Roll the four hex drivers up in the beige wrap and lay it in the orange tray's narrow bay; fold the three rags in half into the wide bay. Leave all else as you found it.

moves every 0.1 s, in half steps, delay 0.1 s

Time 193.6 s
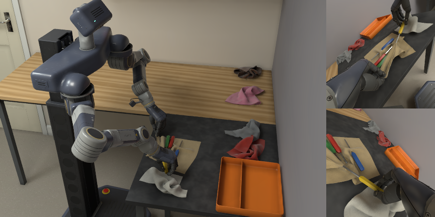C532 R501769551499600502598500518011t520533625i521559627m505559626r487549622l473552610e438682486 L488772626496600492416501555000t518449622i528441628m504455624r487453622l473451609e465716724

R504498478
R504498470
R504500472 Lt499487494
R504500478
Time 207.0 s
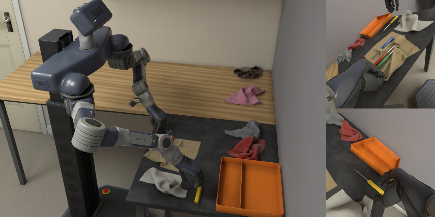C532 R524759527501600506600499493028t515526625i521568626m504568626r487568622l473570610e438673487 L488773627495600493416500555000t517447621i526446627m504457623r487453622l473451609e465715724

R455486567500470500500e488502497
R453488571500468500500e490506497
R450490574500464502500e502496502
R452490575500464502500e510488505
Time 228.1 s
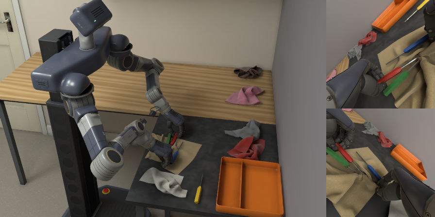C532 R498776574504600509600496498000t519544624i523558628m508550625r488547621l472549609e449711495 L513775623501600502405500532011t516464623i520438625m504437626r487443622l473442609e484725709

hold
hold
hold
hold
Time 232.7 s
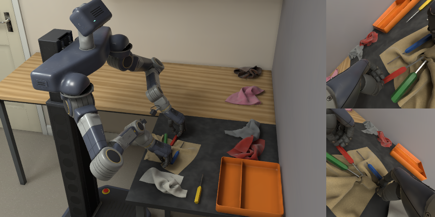C532 R498776573504600509600497498000t519544624i522558628m508549625r488547621l472549609e448711494 L514774623501600502405501532000t513457621i521443625m504443625r487446622l473445609e484724710

hold
L500510506t498500500
hold
hold
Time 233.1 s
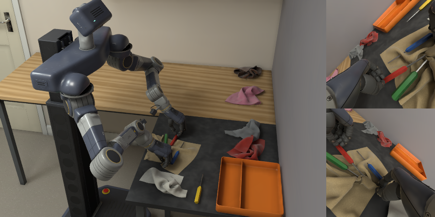C532 R498776573504600509600497498000t519544624i522558628m508549625r488547621l472549609e448711494 L514774624501600502405501532000t515457622i521442625m504443625r487446622l473445609e483723711

hold
hold
hold
hold
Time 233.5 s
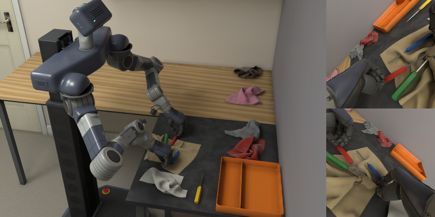C532 R498776573504600509600497498000t519544624i522558628m508549625r488547621l472549609e448711494 L514774624501600502405500532000t515458622i521442625m504443625r487446622l473445609e483723711

hold
L498500498t498500500i500501500
L497490492t499500500i500501500
L493488483498502500500t501503500i500497500m500497500r500496500l500496500
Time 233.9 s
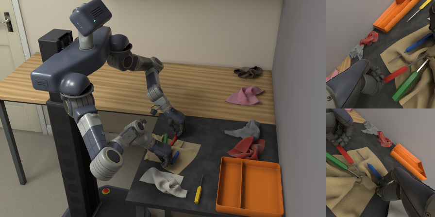C532 R498776573504600509600497498000t519544624i522558628m508549625r488547621l472549609e448711494 L514773624501600503405500532000t514458622i521442625m504443625r487446622l473445609e484724710

L492492479494502502500t501511501i500492500m500491500r501492499l501491500
L490496475492504501500t501512502i500492500r501492499l500489500
L488498473490504501500t500510502r500490500l500491500
L488498473490504501500t500506502m500498501
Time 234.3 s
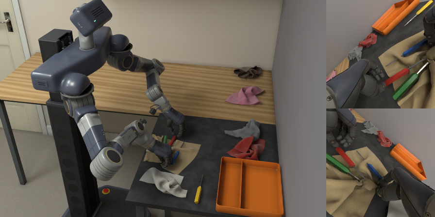C532 R498776573504600508600497498000t519544624i522558628m508549625r488547621l472549609e448711494 L512772620500600500406500533015t515466623i521436625m504436624r488440621l473436609e485725708

L488500473492502501500t500503501e507508486
L488508473496502502500r500499500
L490516473
L493524483
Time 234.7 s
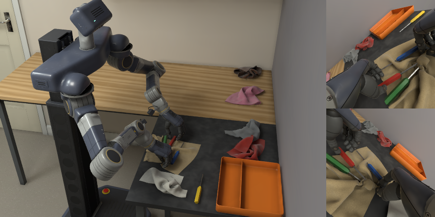C532 R498776573504600508600497498000t519544624i522558628m508549625r488547621l472549609e448711494 L510772614499600494406501535023t515472624i521434625m504434625r487433621l473432609e486728705

L496528496
L498520502
hold
Lt500501500m500498500
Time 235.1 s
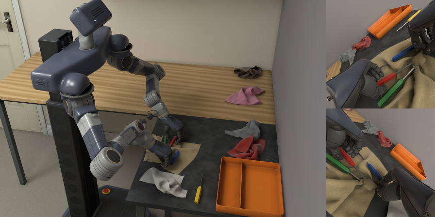C532 R498776573504600508600497498000t519544624i522558628m508549625r488547621l472549609e448710494 L509776611499600494407501536023t515472624i521434625m504435625r488433621l473431609e486730703

hold
R498502500500500502500 Lt500497500i500503500m500503501r500503500l500504500
Li500504500m500503501r500504500l500505500
Lm500503501r500504500l500505500
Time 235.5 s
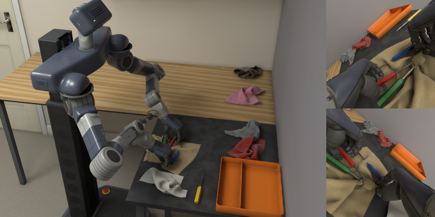C532 R498776573503600508600497498000t519544624i522558628m508549625r488547621l472549609e448710494 L509776611499600494407501536022t515472624i521435625m504435624r488434621l473432609e486730703

Lt500496500i500504500m500504501r500504500l500506500
Li500504500r500504500l500505500
Lt500501500i500504500m500504500r500504500l500506500
Li500504500m500499500r500504500l500506500
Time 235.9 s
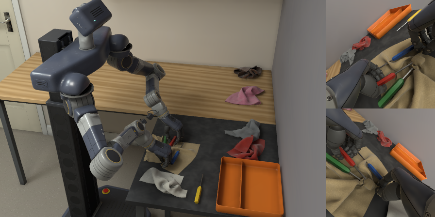C532 R498776573503600508600497498000t519544624i522558628m508549625r488547621l472549609e448710494 L509776611499600494407501536016t515471625i521440625m504439625r488439621l473440609e486730703

Li500505500r500504500l500506500
Li500503500r500505500l500506500
Lt502484496i499507497m500503499r500502499l500498500
Lt503469488i498515493m500508497r501504498
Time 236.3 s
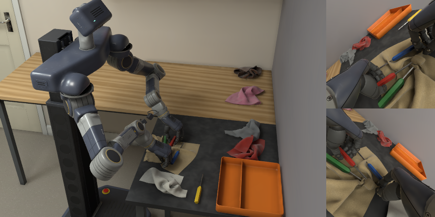C532 R498776573503600508600497498000t519544624i522558628m508549625r488547621l472549609e448710494 L510776611499600494407501536016t515472624i522442626m504440624r487443622l472447610e486730703

Lt505458480i498521490m501511496r501506498l500497500
Lr501505498
hold
Lt504460480i496522490m500511496l500501500
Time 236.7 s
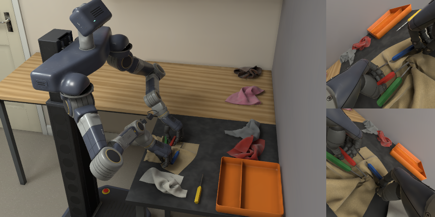C532 R498776573503600508600497498000t519544624i522558628m508549625r488547621l472549609e448710494 L509776611499600494407501536012t516469624i524443625m505441624r488443622l472444610e486730703

Ll500502500
Lt504460480i496523490
hold
hold
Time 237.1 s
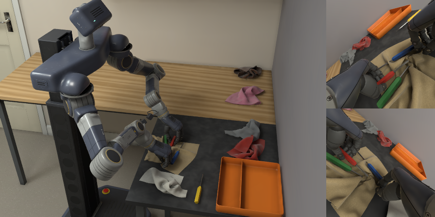C532 R498776573503600508600497498000t519544624i522558628m508549625r488547621l472549609e448710494 L509776611499600493407502536011t516468624i521442626m504442624r488444621l472446610e486730703

Lt504459480i496524489m500511496l500501500
hold
L500510506
L501510512t504458479i496525489m501512495
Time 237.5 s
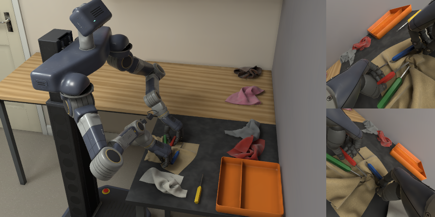C532 R498776573503600508600497498000t519544624i522558628m508549625r488547621l472549609e448710494 L509776611499600493407502536011t516468624i523442626m503443625r488443621l472447610e486730704

L503508516500498502500
L505508518
L505508518i496526488l500501500
L504508520
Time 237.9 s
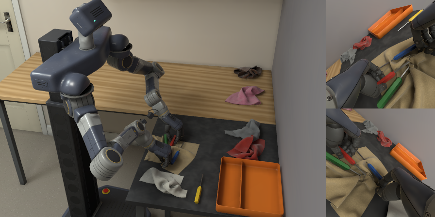C532 R498776573503600509600497498000t519544624i522558628m508549625r488547621l472549609e448710494 L510776613499600492407502536011t516468624i523442626m503443625r488443621l472447610e484729706

L506508521
L506508521
L508508523
L510508527
